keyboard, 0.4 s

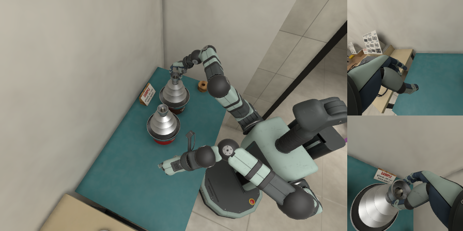R 31 814 751, -13 98 -15, -72 1 70, 52, tips 13 7 105, 20 72 105, 5 71 105, -9 36 46. L -7 725 209, -17 93 33, 90 1 44, 32, tips 13 -9 105, 13 -69 106, 6 -37 62, -8 -34 55. Base. Camera 1135, 2 86 51, 100 -2 0

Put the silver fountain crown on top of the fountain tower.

R> f8 s1 x19 thumb 0 -3 0 index -1 1 0 L> x1
